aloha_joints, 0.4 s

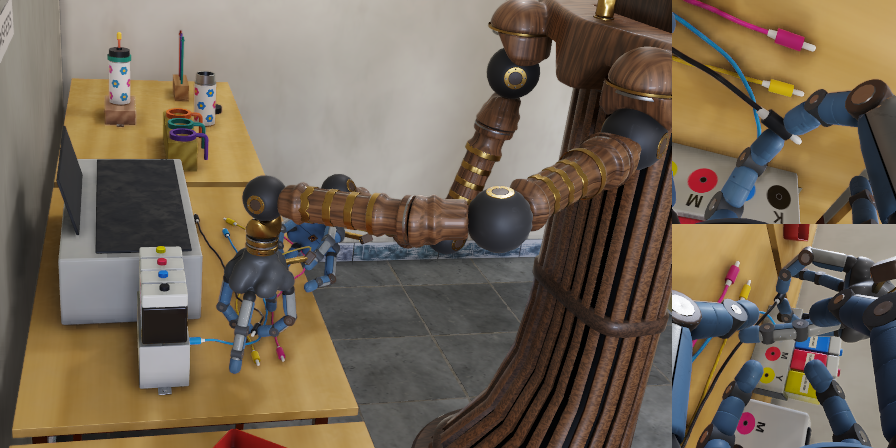R joints 24 9 -39 115 48 -59 9, 706 70 125, 57 77 -28, 68 -26 68, 65, tips 0 -43 179, 43 0 179, 0 42 179, -43 0 179. L joints 32 83 -94 73 83 -83 11, 821 198 66, 2 0 -100, -86 51 -2, 8, tips 0 14 163, 116 0 177, 0 -14 163, -120 0 175. Torso joints 341. Base. Camera 1213 1594 959, -33 -85 -41, -94 32 9
[0.560, 1.442, -1.638, 1.279, 1.453, -1.451, 0.192, 0.04, 0.000, 0.014, 0.163, 0.116, 0.000, 0.177, 0.000, -0.014, 0.163, -0.120, 0.000, 0.175, 0.420, 0.161, -0.679, 2.007, 0.833, -1.024, 0.162, 0.33, 0.000, -0.043, 0.179, 0.043, 0.000, 0.179, 0.000, 0.042, 0.179, -0.043, 0.000, 0.179, 0.341, 0.000, 0.000, 0.000]

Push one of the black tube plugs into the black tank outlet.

[0.586, 1.447, -1.636, 1.284, 1.468, -1.471, 0.080, 0.00, 0.000, 0.009, 0.160, 0.116, 0.000, 0.177, 0.000, -0.005, 0.157, -0.116, 0.000, 0.177, 0.420, 0.161, -0.678, 2.008, 0.831, -1.024, 0.163, 0.33, 0.000, -0.043, 0.179, 0.043, 0.000, 0.179, 0.000, 0.043, 0.179, -0.043, 0.000, 0.179, 0.340, 0.000, 0.000, 0.000]
